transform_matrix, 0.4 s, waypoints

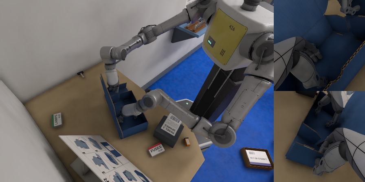R 694 -68 55, -1 -16 -99, 7 99 -16, 3, tips 17 36 120, 20 63 120, 7 48 68, -11 46 61. L 663 131 19, 0 -5 -100, -97 23 -2, 54, tips 13 -16 134, 25 -86 135, 6 -86 135, -12 -86 131. Base. Camera 776 581 814, -21 -60 -77, -96 28 4
right matrix: -0.997 0.071 -0.006 0.694 0.072 0.985 -0.157 -0.068 -0.005 -0.157 -0.988 0.055; gripper: 0.003; thumb: 0.017 0.036 0.120; index: 0.020 0.063 0.120; middle: 0.007 0.048 0.068; ring: -0.011 0.046 0.061
left matrix: -0.233 -0.973 0.005 0.663 -0.971 0.232 -0.055 0.131 0.052 -0.017 -0.999 0.019; gripper: 0.054; thumb: 0.013 -0.016 0.134; index: 0.025 -0.086 0.135; middle: 0.006 -0.086 0.135; ring: -0.012 -0.086 0.131
base: 0.000 0.000 0.000

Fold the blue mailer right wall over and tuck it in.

right matrix: -0.998 0.055 -0.011 0.692 0.055 0.947 -0.316 -0.061 -0.007 -0.316 -0.949 0.051; gripper: 0.000; thumb: 0.018 0.047 0.118; index: 0.020 0.055 0.119; middle: 0.007 0.049 0.067; ring: -0.011 0.046 0.060
left matrix: -0.229 -0.973 0.012 0.662 -0.972 0.228 -0.057 0.132 0.052 -0.025 -0.998 0.006; gripper: 0.053; index: 0.025 -0.085 0.135; middle: 0.006 -0.086 0.136
